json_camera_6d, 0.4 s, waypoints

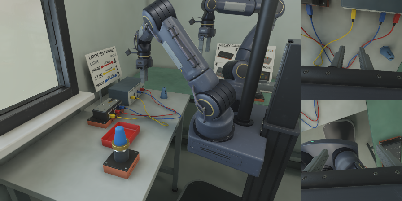R 287 -267 1034, 0 91 42, 53 -36 77, 110. L -35 -111 1044, 0 91 42, 34 -40 85, 32. Base. Camera 499, 0 -91 -42
{"right": {"position": [0.287, -0.267, 1.034], "rotation": [-0.847, -0.223, 0.483, 0.532, -0.355, 0.769], "gripper": 0.110}, "left": {"position": [-0.035, -0.111, 1.044], "rotation": [-0.939, -0.146, 0.312, 0.344, -0.395, 0.852], "gripper": 0.032}, "base": [0.000, 0.000, 0.000]}

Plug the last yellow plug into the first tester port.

{"done": true}
